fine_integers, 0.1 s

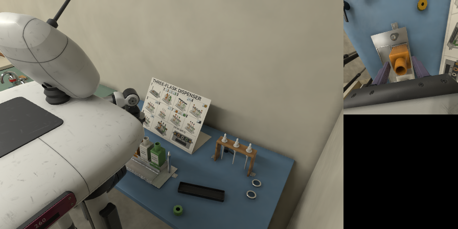R 560 191 128, 0 1 -100, 100 0 0, 58. Base. Camera -49 -482 852, 67 49 -56, 59 -81 -1
55969,19080,12777,-22230,-22146,-120,5845,0,0,0

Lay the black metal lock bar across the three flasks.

55640,21057,16877,-22235,-22143,-95,5845,10,7,5
